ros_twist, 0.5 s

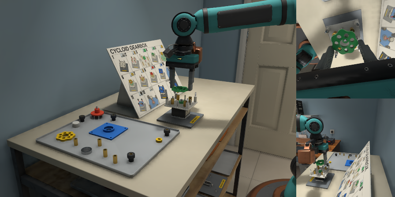R 505 307 135, -1 1 -100, 98 19 0, 61. Base. Camera -5 1088 399, 62 -72 -32, -76 -65 0

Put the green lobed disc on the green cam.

twist: {linear: {x: -0.001, y: -0.008, z: -0.008}, angular: {x: 0.00, y: 0.00, z: 0.00}}
gripper: {position: 0.059}
cmd_vel: {linear: {x: 0.000, y: 0.000}, angular: {z: 0.000}}
